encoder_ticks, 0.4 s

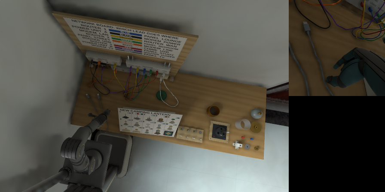R joints -4 19 -5 141 40 -3 -7, 380 6 42, -15 28 -95, 83 -49 -27, 13, tips 13 21 105, 13 57 106, 5 37 62. Torso joints 572. Base. Camera 324 -296 1356, 19 2 -98, 18 -98 1
2005,2267,1992,3655,2506,2008,1972,13,13,21,105,13,57,106,5,37,62,572,0,0,2048

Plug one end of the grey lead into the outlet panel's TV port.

1922,2299,2017,3649,2637,1826,2117,13,13,21,105,13,57,106,5,36,61,572,0,0,2048
